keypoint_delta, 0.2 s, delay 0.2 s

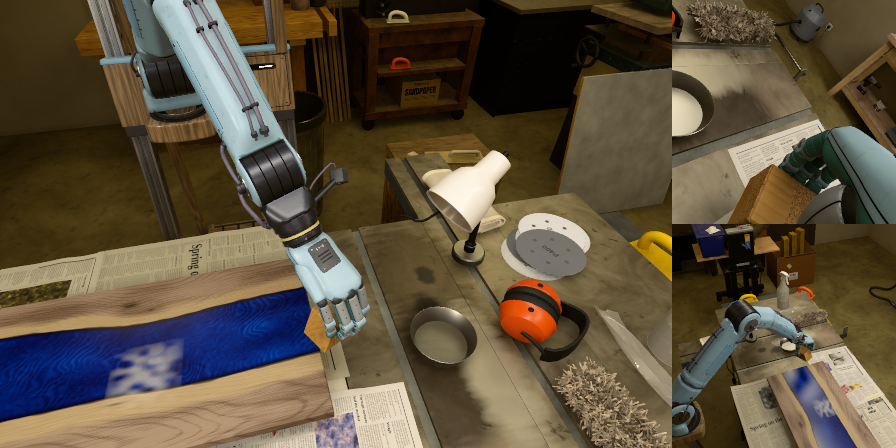R -3 518 390, 0 100 0, 69 0 -73, 47, tips 15 16 124, 21 78 125, 4 78 125, -13 78 121, -28 74 109. Camera 671, -1 66 75, 100 1 0

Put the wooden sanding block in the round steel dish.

R612503527502501479498500521t500521495i500487498m500493499r500497499l500500500
